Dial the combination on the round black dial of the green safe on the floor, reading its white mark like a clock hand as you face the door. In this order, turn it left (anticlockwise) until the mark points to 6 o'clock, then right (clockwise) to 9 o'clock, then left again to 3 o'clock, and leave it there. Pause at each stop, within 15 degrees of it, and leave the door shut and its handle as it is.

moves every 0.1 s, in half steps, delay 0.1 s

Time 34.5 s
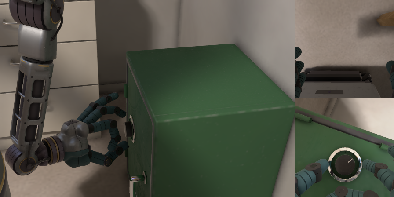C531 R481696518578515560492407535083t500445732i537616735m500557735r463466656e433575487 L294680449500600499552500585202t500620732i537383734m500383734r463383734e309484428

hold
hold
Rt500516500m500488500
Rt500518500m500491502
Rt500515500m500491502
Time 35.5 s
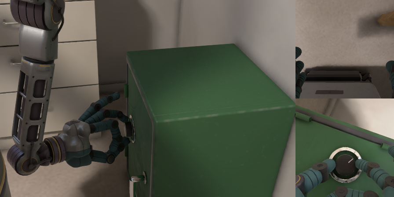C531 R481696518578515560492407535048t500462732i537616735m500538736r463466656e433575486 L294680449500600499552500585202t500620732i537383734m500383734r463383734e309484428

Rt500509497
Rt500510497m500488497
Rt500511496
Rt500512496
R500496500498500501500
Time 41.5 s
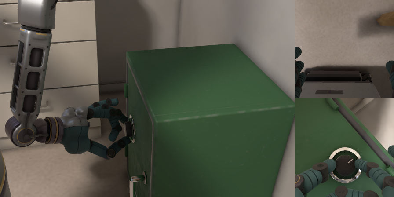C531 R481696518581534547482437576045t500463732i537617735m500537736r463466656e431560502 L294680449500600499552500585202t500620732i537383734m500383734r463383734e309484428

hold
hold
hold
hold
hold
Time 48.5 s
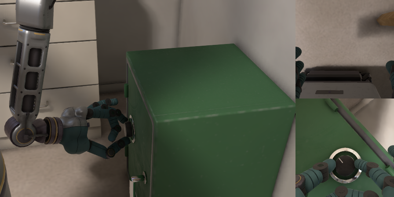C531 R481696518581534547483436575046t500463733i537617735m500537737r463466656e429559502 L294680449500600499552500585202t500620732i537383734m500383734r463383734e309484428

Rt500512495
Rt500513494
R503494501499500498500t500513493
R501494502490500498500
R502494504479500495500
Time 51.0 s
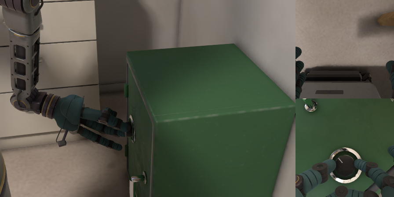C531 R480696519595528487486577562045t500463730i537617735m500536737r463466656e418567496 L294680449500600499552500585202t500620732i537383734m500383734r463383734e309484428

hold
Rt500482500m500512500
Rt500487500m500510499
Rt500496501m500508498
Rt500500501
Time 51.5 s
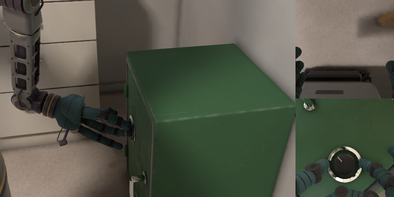C531 R481696520595528487486577562076t500445730i537617735m500549737r463466656e418568496 L294680449500600499552500585202t500620732i537383734m500383734r463383734e309484428

Rt500502501
Rt500502501m500501499
hold
hold
R484496495
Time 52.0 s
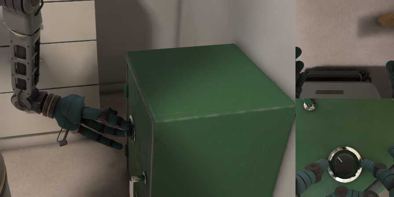C531 R481696520595528487486577562080t500445732i537617735m500554735r463466656e418568495 L294680449500600499552500585202t500620732i537383734m500383734r463383734e309484428

R462496490
R431496483
R409496478
R393496473500498500500
R391496474
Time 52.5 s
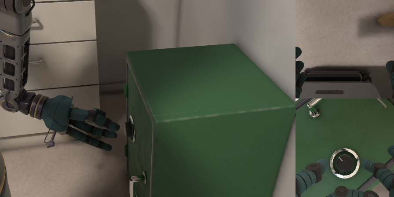C531 R468696517595528487486577562080t500446732i537617735m500554735r463466656e411568495 L294680449500600499552500585202t500620732i537383734m500383734r463383734e309484428

R408496477
R433494482
R468494489
R489496496500502500500
hold
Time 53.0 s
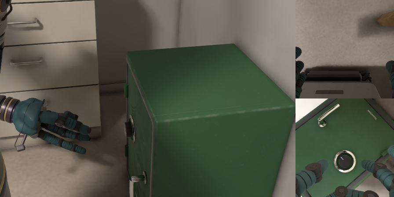C531 R447696512595528488485577562080t500446732i537617735m500554735r463466656e399569491 L294680449500600499552500585202t500620732i537383734m500383734r463383734e309484429

hold
hold
hold
hold
hold
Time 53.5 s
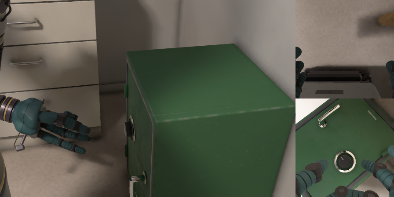C531 R447696512595528487486577562080t500446732i537617735m500554735r463466656e399570491 L294680449500600499552500585202t500620732i537383734m500383734r463383734e309484428

hold
hold
hold
hold
hold
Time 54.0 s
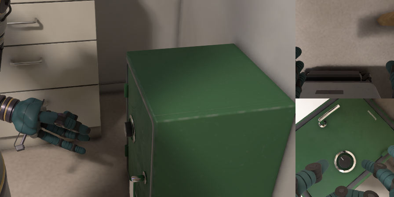C531 R447696512595528487486577562080t500446732i537617735m500554735r463466656e399570491 L294680449500600499552500585202t500620732i537383734m500383734r463383734e309484428

hold
hold
hold
hold
hold
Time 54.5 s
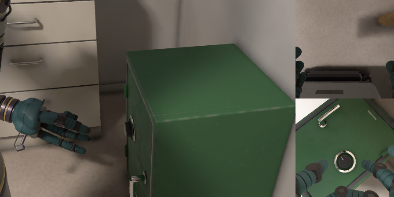C531 R447696512595528487486577562080t500446732i537617735m500554735r463466656e399570491 L294680449500600499552500585202t500620732i537383734m500383734r463383734e309484428

hold
hold
hold
hold
hold
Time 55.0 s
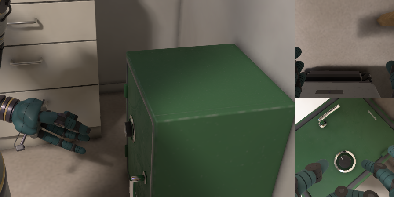C531 R447696512595528487486577562080t500446732i537617735m500554735r463466656e399570491 L294680449500600499552500585202t500620732i537383734m500383734r463383734e309484428

done
